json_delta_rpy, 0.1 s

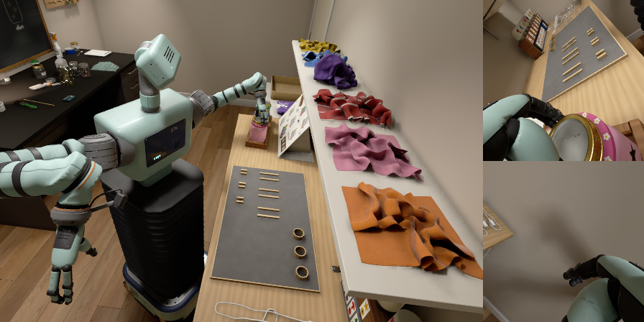R 358 -460 321, 0 0 -100, 50 -87 0, 81, tips 13 -10 103, 18 89 104, 3 90 105. L 129 612 150, 0 0 -100, -83 56 0, 66, tips 13 -1 105, 17 -80 106, 3 -79 105. Base. Camera 758 -533 852, -42 67 -61, 81 58 7

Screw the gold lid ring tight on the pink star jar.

{"left": {"position": {"x": -0.2, "y": -0.3, "z": 1.3}, "grip": 0.65, "thumb": {"thumb_x": 0.4, "thumb_y": 20.6, "thumb_z": 1.0}, "index": {"index_x": 0.5, "index_y": -13.1, "index_z": -1.0}, "middle": {"middle_x": -0.5, "middle_y": -7.2, "middle_z": 0.2}}}
